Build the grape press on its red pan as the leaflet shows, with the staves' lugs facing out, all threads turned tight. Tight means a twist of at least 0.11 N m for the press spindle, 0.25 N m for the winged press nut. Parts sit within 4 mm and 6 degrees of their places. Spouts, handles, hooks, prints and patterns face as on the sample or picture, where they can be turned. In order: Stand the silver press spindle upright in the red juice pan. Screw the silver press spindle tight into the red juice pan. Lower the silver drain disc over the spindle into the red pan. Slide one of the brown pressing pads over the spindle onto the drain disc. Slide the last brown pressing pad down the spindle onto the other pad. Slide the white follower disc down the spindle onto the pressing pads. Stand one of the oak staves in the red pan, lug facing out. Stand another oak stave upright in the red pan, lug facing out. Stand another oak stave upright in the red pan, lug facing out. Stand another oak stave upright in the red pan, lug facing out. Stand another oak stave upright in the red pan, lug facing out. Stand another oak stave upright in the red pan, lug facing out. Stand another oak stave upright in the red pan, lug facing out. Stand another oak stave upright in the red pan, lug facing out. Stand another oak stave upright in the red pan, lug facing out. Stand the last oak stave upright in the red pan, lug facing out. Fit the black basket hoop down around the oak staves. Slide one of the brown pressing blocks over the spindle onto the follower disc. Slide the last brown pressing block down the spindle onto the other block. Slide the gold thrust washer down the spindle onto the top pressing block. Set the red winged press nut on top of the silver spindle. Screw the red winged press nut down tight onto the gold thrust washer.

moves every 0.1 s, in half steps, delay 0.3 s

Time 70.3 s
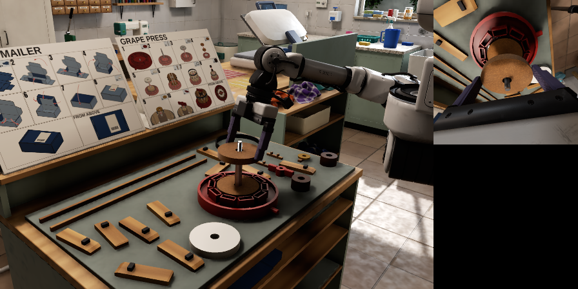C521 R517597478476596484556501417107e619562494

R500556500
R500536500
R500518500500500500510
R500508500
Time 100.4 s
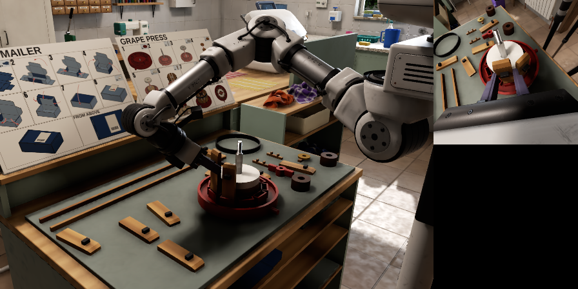C521 R499602467565564540552501415030e528528491

hold
R500504500
R500502500499500502500
hold
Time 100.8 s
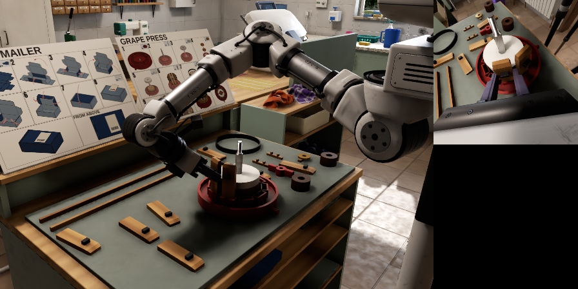C521 R499607467565564541552501415030e527531492

R500502500499500502510
R500502500500500500505
hold
hold
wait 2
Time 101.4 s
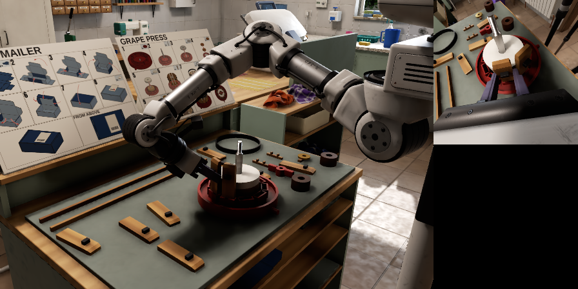C521 R499607467565564541552501415036e527531492

hold
hold
hold
hold
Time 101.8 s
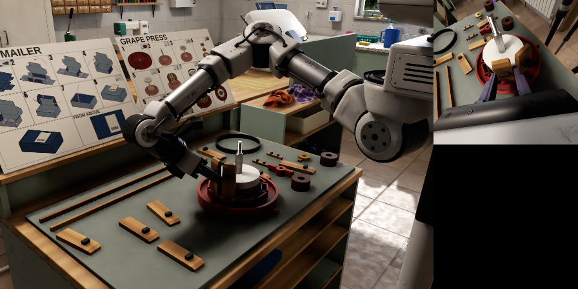C521 R499607467565564541552501415035e527531492

hold
hold
hold
hold
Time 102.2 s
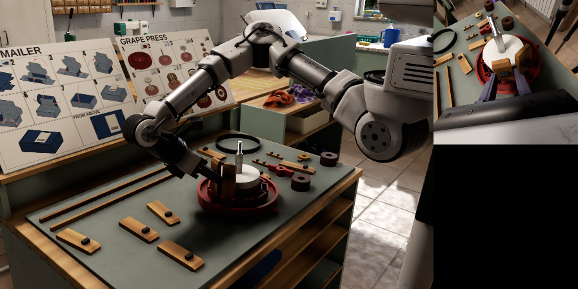C521 R499607467565564541552501415035e527531492

R494498498
R489492496
R482478496499498502500
R475464504496492505508
R465460526492482510500e518468498
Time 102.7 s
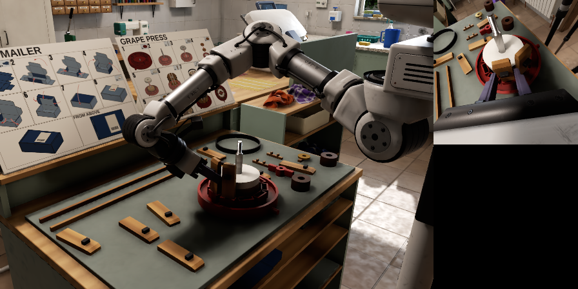C521 R499607467565564541552501415035e526531492

R456468552488470515500
R445490580479454522500
R441512598471442526500
R449524611467436526500
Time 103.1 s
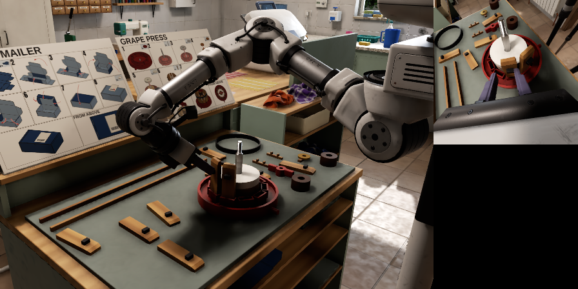C521 R493601469560568542558500418041e528527491

R461530613464434523500e608542582
R478532613459432519500e622562585
R496534611457430514500e627566572
R513532611454430509500
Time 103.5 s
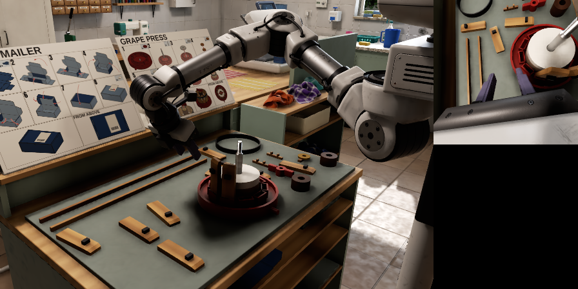C521 R482602488530584545584499446043e542526500

R525530607454432504500
R532528605454432498500
R538530605457430491500
R541528604459430485500e485544505
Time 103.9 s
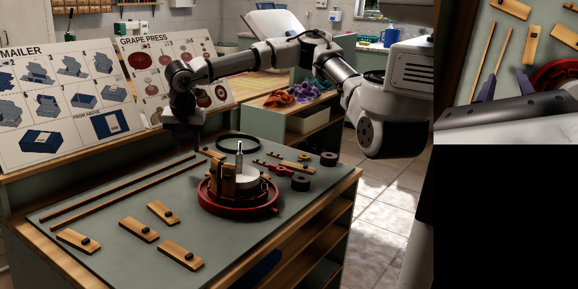C521 R480608511503597524600499493043e566539515

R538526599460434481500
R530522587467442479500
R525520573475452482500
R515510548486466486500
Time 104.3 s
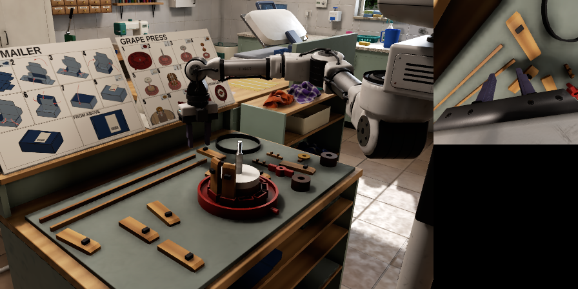C521 R488614534504600492591500542043e573551519

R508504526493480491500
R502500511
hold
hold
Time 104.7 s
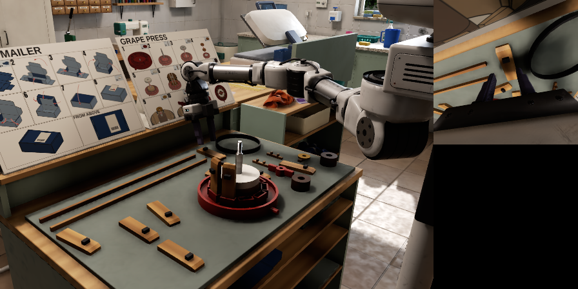C521 R493618550521595477572501570043e558557516

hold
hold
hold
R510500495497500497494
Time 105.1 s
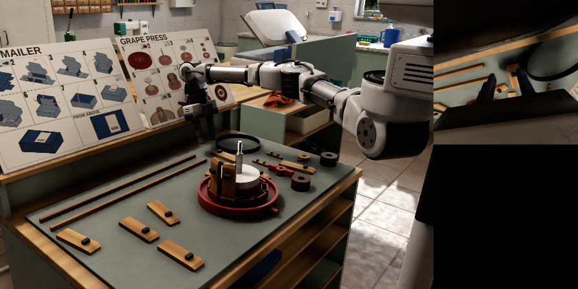C521 R493618551523594477569501572043e555558515

R521498489496500494500
R538498482493500491500
R551498478490500488500
R556500476488500487500
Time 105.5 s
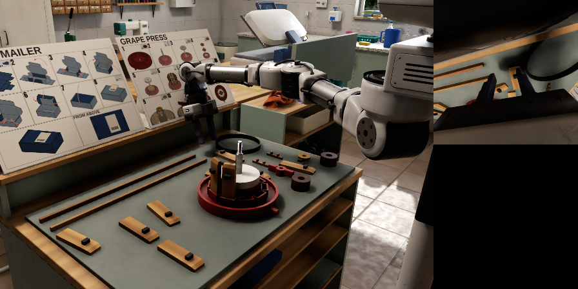C521 R494618551524594476569500573043e555558515

R549500475487500489500e531492507
R534500483490500492500e518488504
R521498490496500494500e506486502
R508500496497500497500
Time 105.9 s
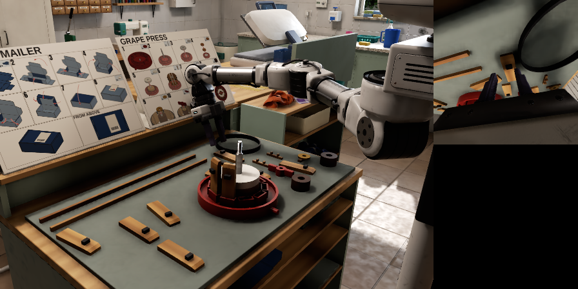C521 R503617546531590470569500573037e562558517

hold
R500500500
hold
hold
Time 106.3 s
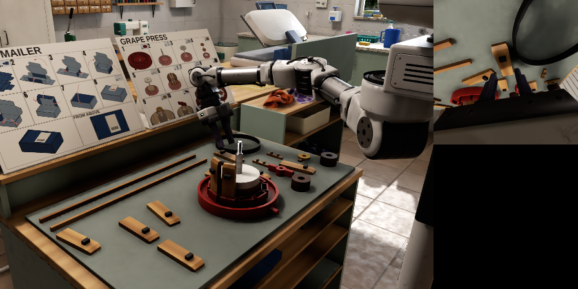C521 R509618544535587466569500573037e565556518

hold
R503512499
R504524495
R507534492
R507538492499502502500
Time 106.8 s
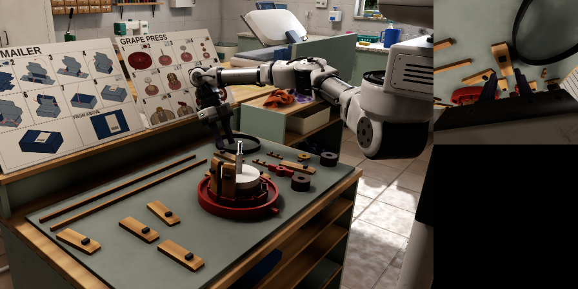C521 R509618544535587466569500573037e565556518

R506530496
R503516499500500500500
R500508500
hold
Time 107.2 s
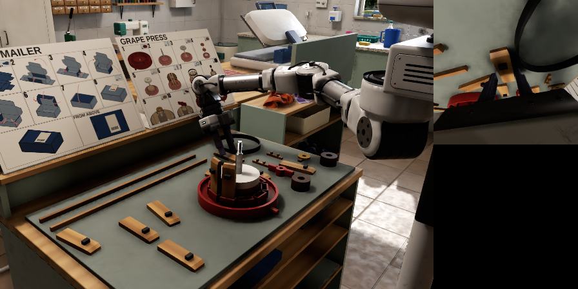C521 R510625543535587465570501572037e567559519

R500500500
R500500500500500500462
hold
hold
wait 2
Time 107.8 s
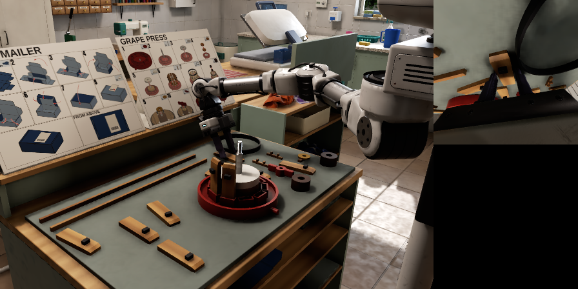C521 R510626543535587465569501572037e567560519

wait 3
R501496498
R501488498502504501500
R498476493507518505500
R496466488512534509500
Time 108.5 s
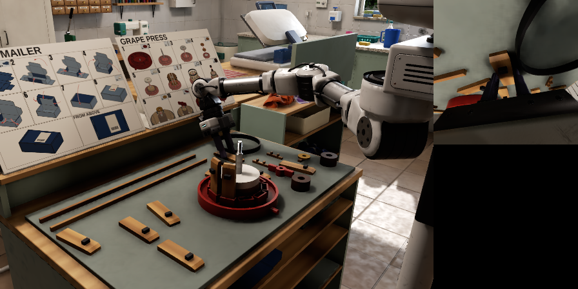C521 R510626542535587465569501572030e567560519

R495460479519554513500
R492460474524570515500
R491464471529582513500
R491470471535586509500e581438487
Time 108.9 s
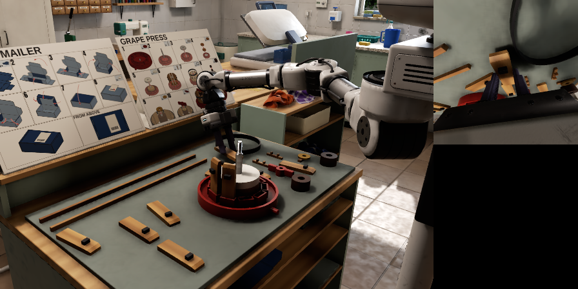C521 R510621540525591466581500559030e573557519

R493478472537588503500e560428481
R498482471537590498500e533424478
R501486473535590491500e511442483
R504486472533590486500e490470492
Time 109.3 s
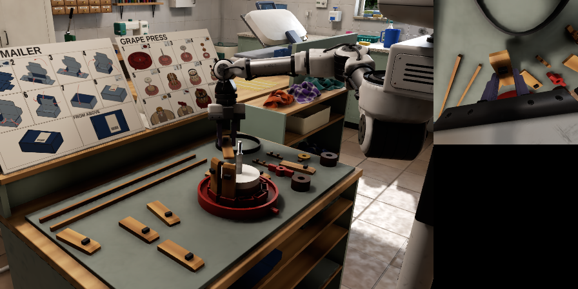C521 R508614534500599485600499496030e594542517

R505486470531590479500e469500504
R507486469527590474500e447500504
R509488465522590470500e429484497
R512486462519590466500e418474491
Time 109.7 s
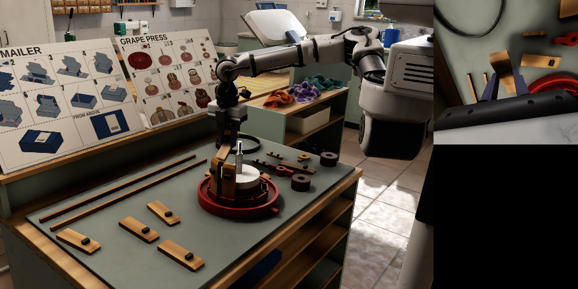C521 R509611528505600506581500442030e595535515

R513484458514590462500
R512484455507590462500
R509486452499590461500
R506486449493588461500
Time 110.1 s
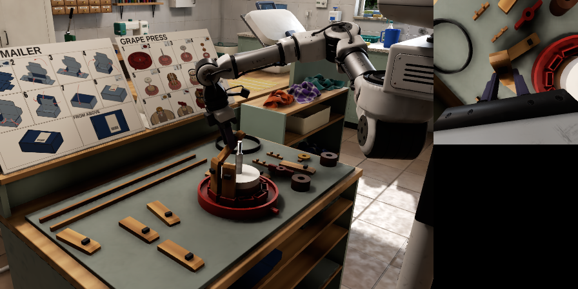C521 R511608520533594509529499404030e581532515

R504484448488588462500
R502484448483588464500
R498482446477588470500
R494484447473588475500
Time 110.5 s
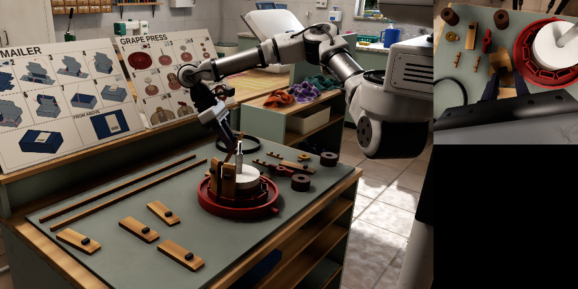C521 R512605510555581478464498407030e568533514

R489486454473580480500
R490490462474568484500e552514510
R492496474480548491500
R495498483487530495500
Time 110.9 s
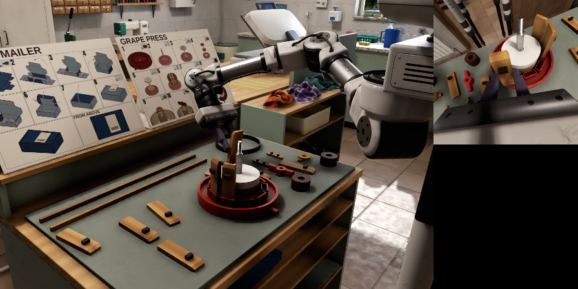C521 R512602499541562433415499447030e570539516

R496500492494516498500
hold
hold
hold
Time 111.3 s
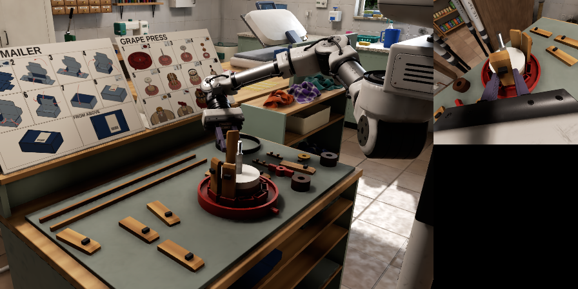C521 R510601494521550416403500476030e579541517

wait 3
R500504500
R501510498
R501516498
R500518500
R500518500
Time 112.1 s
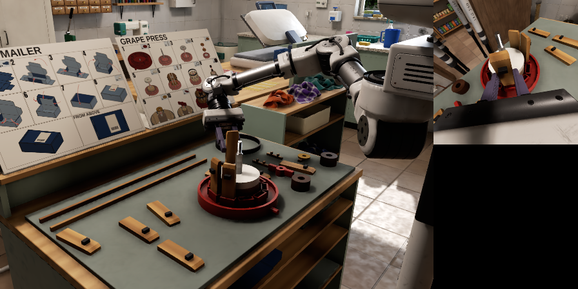C521 R510601494520550416403500477030e579541518

R500518500
R500522500
R500524500
R500522500
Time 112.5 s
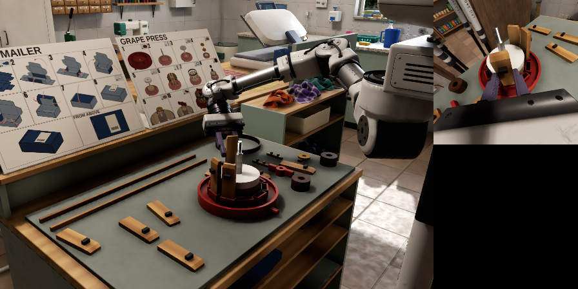C521 R510605494520550416403500477030e579543518

R500516500
R500508500
hold
R500502500
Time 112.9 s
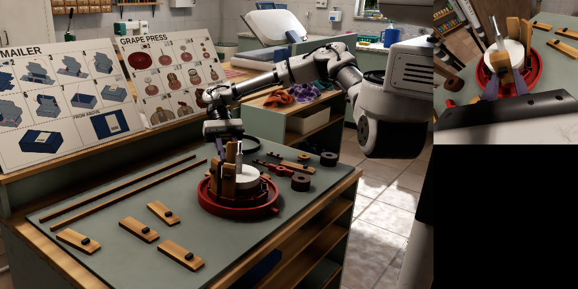C521 R510609494520550416403500477030e579546519

hold
R500502500500500500510
R500502500500500500505
hold
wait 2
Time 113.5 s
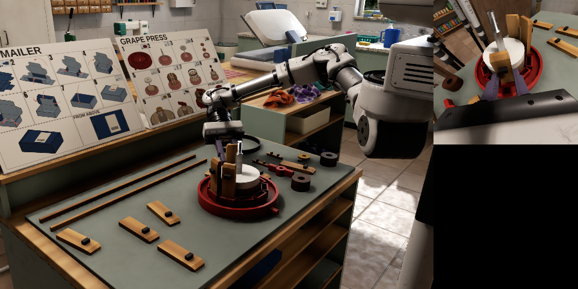C521 R510610494520550416403500477030e578547519

hold
hold
hold
hold
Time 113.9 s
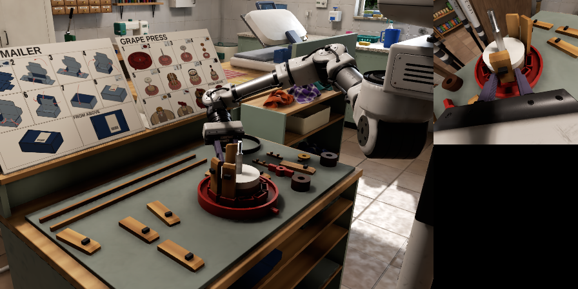C521 R510610494520550416403500477035e578547519

hold
hold
hold
hold
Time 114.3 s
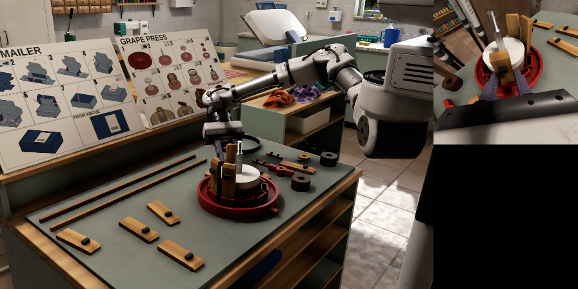C521 R510610494520550416403500477035e578547519

R499498504
R498492510
R495474515502500501500
R493454514504498501508
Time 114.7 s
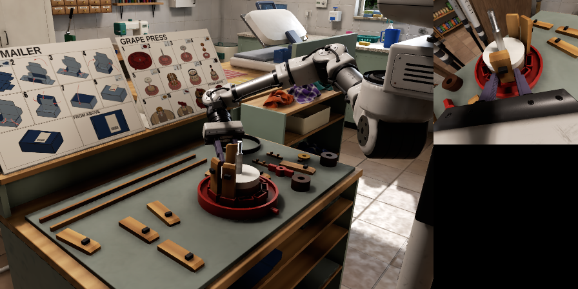C521 R510610494520550416403500477035e578547519

R489432502512496502500
R483420488521494506500
R477430470536492511500e507416475
R469452457550488514500e510436478
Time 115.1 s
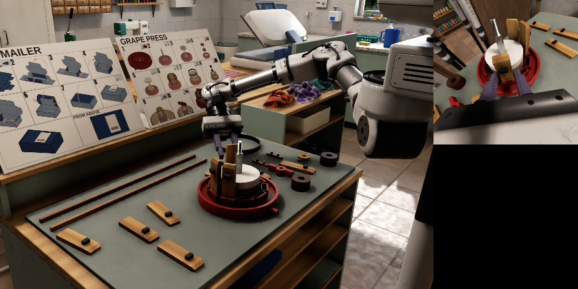C521 R509605497520551417403500477035e578544518

R460478445561484520500e507462486
R452498440566484524500e497478490
R448508438567484527500e484484492
R448512438568484529500e469490493
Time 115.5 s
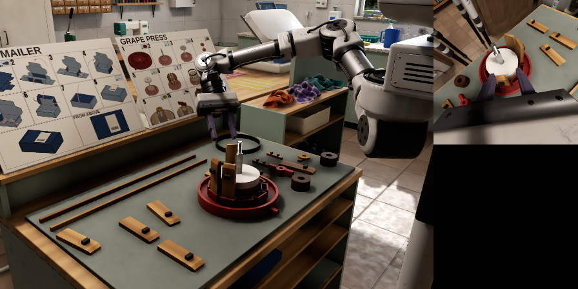C521 R504591491521572433404500470043e579529514

R446518438567482531500e453498494
R445528440567482533500e434508493
R445546442564484534500e413526494
R443562441561484537500e395546491
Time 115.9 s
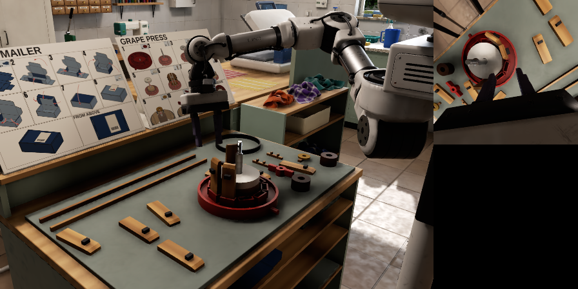C521 R494592478510597478409500459043e576526512

R443572439558484538500e379546477
R447574440555484537500e368526452
R455566448545488534500
R464552457537490528500
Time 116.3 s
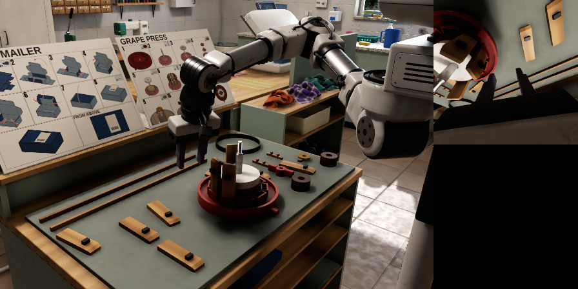C521 R483602465486596524415501447043e558531510

R478534473525492520500
R487518484513496511500
R495508496505498504500
R498504499502500501500
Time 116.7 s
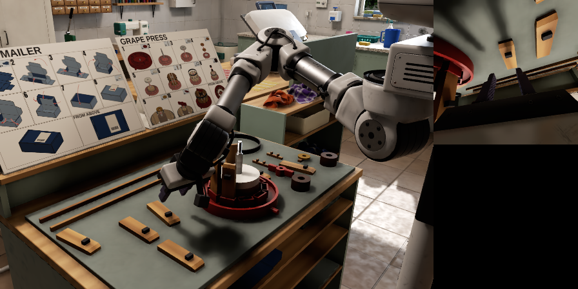C521 R474615454461577551420500439043e532536499

hold
hold
hold
R499510504
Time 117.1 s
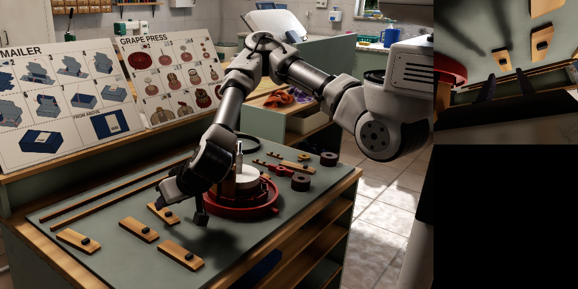C521 R472618452456571555422500438043e527537495

R497522508
R494534511501500498500
R494538511
R495528509
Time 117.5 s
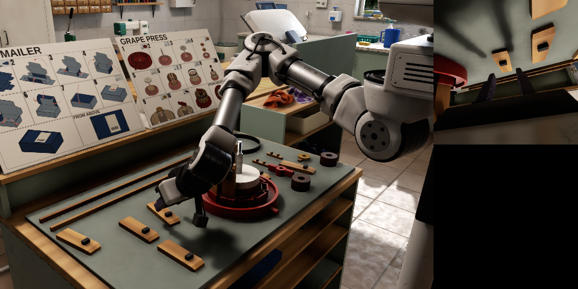C521 R472619452456571555422500438043e527538495

R498516506
R497506501
hold
hold
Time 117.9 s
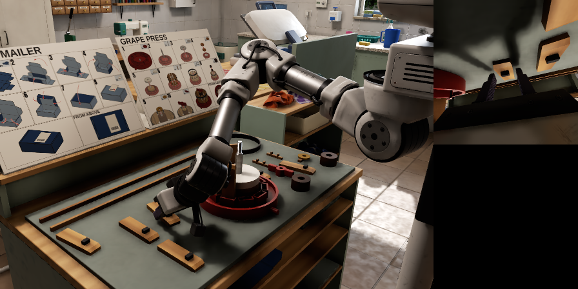C521 R470626454457571555422501438043e526542496

R502500501500500500460
R502500501500500500460
R500502500500500500460
R498502499500500500465
hold
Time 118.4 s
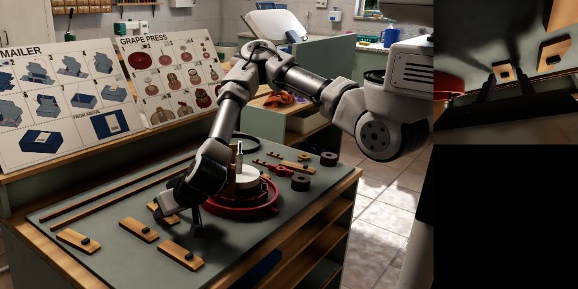C521 R470626454457571555422501438043e526542496

hold
R500502500
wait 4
R500496500
R501488503497498497500
R503478510489492490500
R504470518479486482500
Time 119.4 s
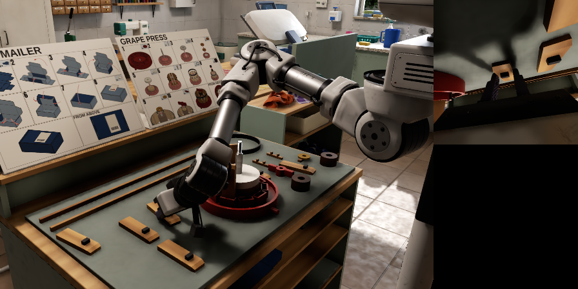C521 R470626454457571555422501438030e526542496

R506466530469480469500
R507464539462472458500
R507464545458468453500
R508464548457466448500
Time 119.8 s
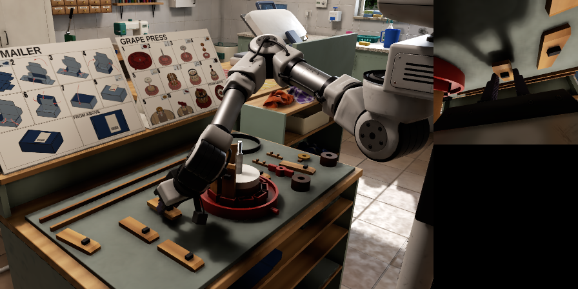C521 R471622456460578547425502434030e533539501

R513464547460466445500
R520464544464466442500
R531462539466466441500
R541460534471464438500
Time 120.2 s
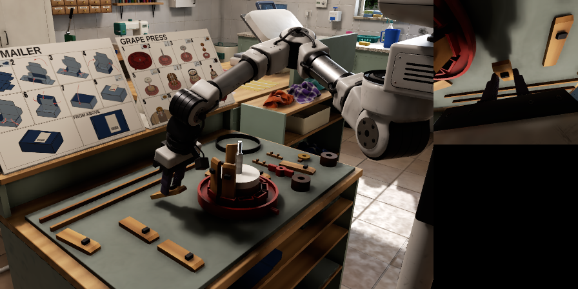C521 R472615465483597515442502419030e552536510

R556458527476464436500
R568458523483464436500e456486473
R570464517487468442500e465474472
R564470512490474452500e472466473
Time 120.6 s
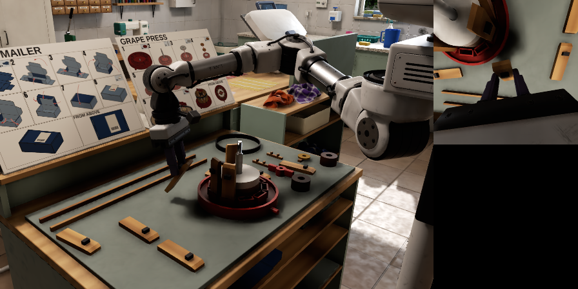C521 R478606474524597491464501407030e548540510

R547482506495482466500e481478482
R528492504499490480500
R515500501500494489500
R506502500
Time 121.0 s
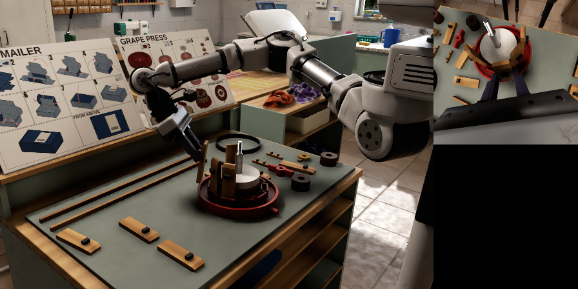C521 R492599478562578491486499401030e541536505

hold
hold
hold
hold
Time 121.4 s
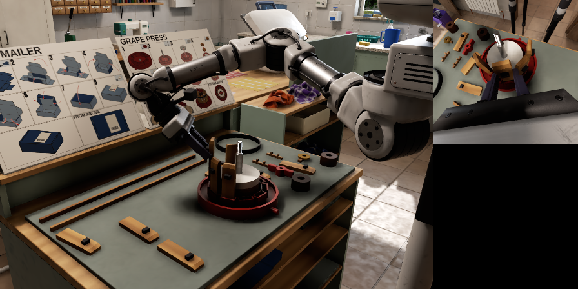C521 R496598478570571494492500400030e540535504

hold
R500504500
R502508501503500499500
R502514501
R502518501
R500520500e495500496
R500518500e492494493
